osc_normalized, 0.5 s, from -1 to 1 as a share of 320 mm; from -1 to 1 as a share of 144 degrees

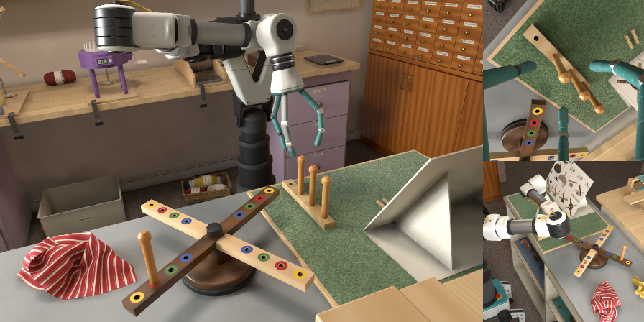R 468 -55 166, 25 8 -97, 91 31 26, 86, tips 0 -50 200, 43 24 200, -43 25 200. Base. Camera 1261 -475 588, -85 28 -46, 34 94 -6

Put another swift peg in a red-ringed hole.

[0.034, 0.009, -0.187, 0.000, 0.000, 0.000, 0.50, 0.000, 0.066, 0.000, -0.055, -0.031, 0.000, 0.056, -0.031, 0.000, 0.000, 0.000, 0.000]
